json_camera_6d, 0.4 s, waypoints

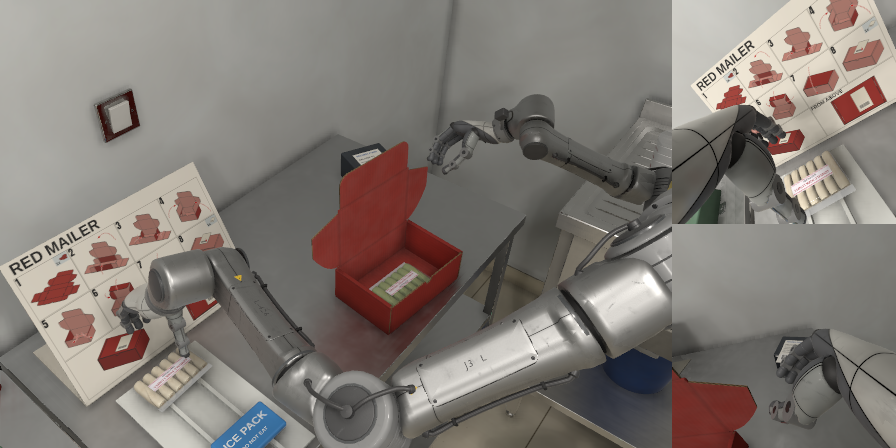R 242 -142 1439, -62 75 23, -45 -57 69, 34, tips 15 26 134, 24 76 135, 6 76 135, -12 76 131. L -303 193 1096, 2 78 63, 82 35 -46, 98, tips 9 6 134, 25 -108 136, 7 -108 135, -12 -109 132. Base. Camera 1001, 1 -77 -64
{"right": {"position": [0.242, -0.142, 1.439], "rotation": [-0.649, -0.319, -0.691, -0.448, -0.574, 0.686], "gripper": 0.034, "thumb": [0.015, 0.026, 0.134], "index": [0.024, 0.076, 0.135], "middle": [0.006, 0.076, 0.135], "ring": [-0.012, 0.076, 0.131]}, "left": {"position": [-0.303, 0.193, 1.096], "rotation": [0.579, -0.523, 0.625, 0.815, 0.354, -0.458], "gripper": 0.098, "thumb": [0.009, 0.006, 0.134], "index": [0.025, -0.108, 0.136], "middle": [0.007, -0.108, 0.135], "ring": [-0.012, -0.109, 0.132]}, "base": [0.000, 0.000, 0.000]}

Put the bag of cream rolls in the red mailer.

{"right": {"position": [0.243, -0.143, 1.440], "rotation": [-0.649, -0.319, -0.691, -0.447, -0.574, 0.686], "gripper": 0.033, "thumb": [0.014, 0.026, 0.134], "index": [0.024, 0.076, 0.135], "middle": [0.006, 0.076, 0.135], "ring": [-0.011, 0.076, 0.131]}, "left": {"position": [-0.303, 0.218, 1.118], "rotation": [0.579, -0.523, 0.625, 0.815, 0.354, -0.458], "gripper": 0.097, "thumb": [0.009, 0.006, 0.134], "index": [0.025, -0.108, 0.136], "middle": [0.007, -0.109, 0.135], "ring": [-0.012, -0.109, 0.132]}, "base": [0.000, 0.000, 0.000]}
